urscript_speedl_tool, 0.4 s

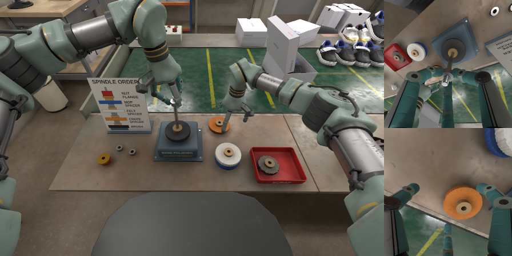R 170 554 507, 0 100 0, -100 0 -1, 122, tips 0 -69 146, 60 34 147, -59 34 147. L -58 354 407, 18 98 0, -98 18 -1, 19, tips 0 17 145, 17 -9 145, -14 -8 144. Base. Head 0 50. Camera 1384, 0 77 64, 100 0 0

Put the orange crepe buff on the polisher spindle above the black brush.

speedl(in_tool([0.000, 0.007, 0.058, 0.00, 0.00, 0.00]), a=5) # right
rq_move(36) # right
set_thumb([0.000, 0.000, 0.000]) # right
set_index([0.000, 0.000, 0.000]) # right
set_middle([0.000, 0.000, 0.000]) # right
speedl(in_tool([-0.002, 0.027, 0.100, 0.49, 0.01, 0.00]), a=5) # left
rq_move(248) # left
set_thumb([0.000, 0.000, 0.000]) # left
set_index([0.000, 0.000, 0.000]) # left
set_middle([0.000, 0.000, 0.000]) # left
set_base([0.000, 0.000, 0.000])
set_head([0.00, 0.00])
